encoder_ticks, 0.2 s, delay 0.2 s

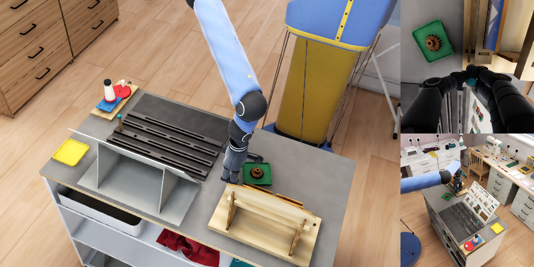R joints 96 17 -114 72 -74 14 144, 899 -99 957, -6 -3 -100, 100 2 -7, 0, tips 0 -6 174, 15 7 176, -15 7 176. Torso joints 802. Base. Camera 1704 129 2095, -61 -27 -74, -44 90 3
3139,2243,752,2867,1208,2207,3681,0,0,-6,174,15,7,176,-15,7,176,802,0,0,2048

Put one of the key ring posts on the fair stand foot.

3132,2243,752,2865,1212,2202,3680,0,0,-4,173,15,4,175,-15,4,175,802,0,0,2048
